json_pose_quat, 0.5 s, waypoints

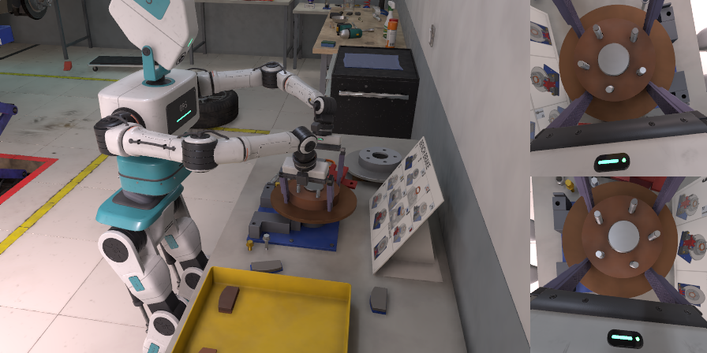R 566 -22 114, 2 31 -95, 100 -5 1, 128. L 566 108 113, 2 -32 -95, -100 -6 0, 128. Base. Camera 840 -1329 909, -27 84 -47, 95 30 0
{"right": {"position": [0.566, -0.022, 0.114], "rotation": [0.108, -0.715, -0.681, -0.117], "gripper": 0.128}, "left": {"position": [0.566, 0.108, 0.113], "rotation": [0.110, 0.717, -0.678, 0.117], "gripper": 0.128}, "base": [0.000, 0.000, 0.000]}

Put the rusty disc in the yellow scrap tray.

{"right": {"position": [0.563, 0.003, 0.126], "rotation": [0.129, -0.711, -0.677, -0.139]}, "left": {"position": [0.563, 0.082, 0.125], "rotation": [0.131, 0.712, -0.675, 0.139], "gripper": 0.126}}
